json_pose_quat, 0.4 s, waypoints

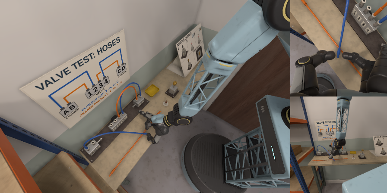R 688 137 73, 54 18 -82, 48 -87 13, 18, tips 0 -21 158, 30 125 157, 0 20 160, -30 119 162. Camera 624 401 831, 16 -55 -82, -96 -30 1
{"arm": {"position": [0.688, 0.137, 0.073], "rotation": [0.012, -0.919, -0.259, -0.296], "gripper": 0.018, "thumb": [0.000, -0.021, 0.158], "index": [0.030, 0.125, 0.157], "middle": [0.000, 0.020, 0.160], "ring": [-0.030, 0.119, 0.162]}}

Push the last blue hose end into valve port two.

{"arm": {"position": [0.707, 0.133, 0.018], "rotation": [0.004, -0.928, -0.211, -0.308], "thumb": [0.000, -0.022, 0.158], "index": [0.030, 0.124, 0.157], "middle": [0.000, 0.019, 0.160], "ring": [-0.030, 0.124, 0.156]}}
